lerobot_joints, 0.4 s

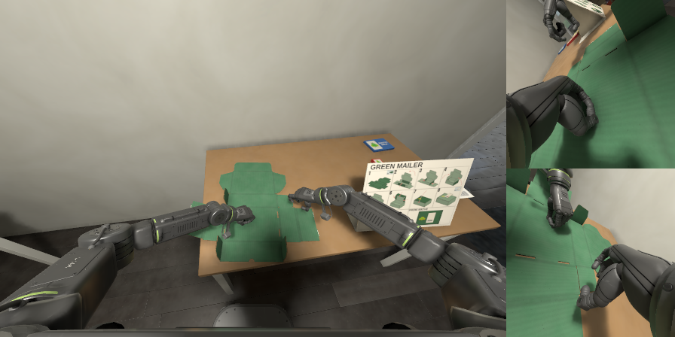R joints 32 49 -56 90 82 -37 -37, 504 -186 80, 7 12 -99, 57 81 14, 22, tips 14 15 91, 14 63 92, 5 37 62, -8 33 56, -18 33 50. L joints 43 30 -84 79 69 -22 -23, 466 23 -2, 6 -12 -99, -42 90 -14, 0, tips 15 -34 88, 16 -42 90, 5 -38 53, -9 -36 47, -18 -35 43. Torso joints 820. Base. Head 0 47. Camera 129 -1 711, 68 0 -73, 0 -100 0
{"right_j1.pos": 32.3, "right_j2.pos": 49.1, "right_j3.pos": -55.7, "right_j4.pos": 89.7, "right_j5.pos": 81.9, "right_j6.pos": -37.0, "right_j7.pos": -37.0, "right_grip.pos": 27, "right_thumb_x.pos": 13.9, "right_thumb_y.pos": 15.2, "right_thumb_z.pos": 90.8, "right_index_x.pos": 13.9, "right_index_y.pos": 62.8, "right_index_z.pos": 91.7, "right_middle_x.pos": 5.2, "right_middle_y.pos": 37.0, "right_middle_z.pos": 62.2, "right_ring_x.pos": -8.1, "right_ring_y.pos": 33.4, "right_ring_z.pos": 55.9, "right_little_x.pos": -18.2, "right_little_y.pos": 33.3, "right_little_z.pos": 49.6, "left_j1.pos": 42.7, "left_j2.pos": 29.9, "left_j3.pos": -84.4, "left_j4.pos": 79.1, "left_j5.pos": 68.8, "left_j6.pos": -21.8, "left_j7.pos": -23.0, "left_grip.pos": 0, "left_thumb_x.pos": 14.6, "left_thumb_y.pos": -34.3, "left_thumb_z.pos": 87.9, "left_index_x.pos": 16.3, "left_index_y.pos": -42.2, "left_index_z.pos": 89.6, "left_middle_x.pos": 5.4, "left_middle_y.pos": -37.7, "left_middle_z.pos": 52.6, "left_ring_x.pos": -8.9, "left_ring_y.pos": -35.7, "left_ring_z.pos": 46.8, "left_little_x.pos": -18.5, "left_little_y.pos": -35.4, "left_little_z.pos": 42.7, "t1.pos": 820.3, "forward.pos": 0.0, "left.pos": 0.0, "turn_left.pos": 0.0, "pan.pos": 0.1, "tilt.pos": 47.0}

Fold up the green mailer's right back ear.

{"right_j1.pos": 39.2, "right_j2.pos": 29.6, "right_j3.pos": -52.1, "right_j4.pos": 53.2, "right_j5.pos": 94.1, "right_j6.pos": -41.4, "right_j7.pos": -64.9, "right_grip.pos": 28, "right_thumb_x.pos": 13.3, "right_thumb_y.pos": 15.2, "right_thumb_z.pos": 90.8, "right_index_x.pos": 14.7, "right_index_y.pos": 62.9, "right_index_z.pos": 91.9, "right_middle_x.pos": 5.2, "right_middle_y.pos": 37.0, "right_middle_z.pos": 62.3, "right_ring_x.pos": -8.2, "right_ring_y.pos": 34.1, "right_ring_z.pos": 55.3, "right_little_x.pos": -18.1, "right_little_y.pos": 33.3, "right_little_z.pos": 49.5, "left_j1.pos": 42.3, "left_j2.pos": 29.3, "left_j3.pos": -85.0, "left_j4.pos": 77.4, "left_j5.pos": 70.8, "left_j6.pos": -20.6, "left_j7.pos": -25.3, "left_grip.pos": 1, "left_thumb_x.pos": 17.6, "left_thumb_y.pos": -51.5, "left_thumb_z.pos": 76.9, "left_index_x.pos": 20.2, "left_index_y.pos": -26.4, "left_index_z.pos": 77.2, "left_middle_x.pos": 5.4, "left_middle_y.pos": -37.8, "left_middle_z.pos": 52.6, "left_ring_x.pos": -9.1, "left_ring_y.pos": -35.9, "left_ring_z.pos": 46.4, "left_little_x.pos": -18.1, "left_little_y.pos": -35.4, "left_little_z.pos": 42.8, "t1.pos": 819.5, "forward.pos": 0.1, "left.pos": -0.1, "turn_left.pos": 0.0, "pan.pos": 0.1, "tilt.pos": 47.0}
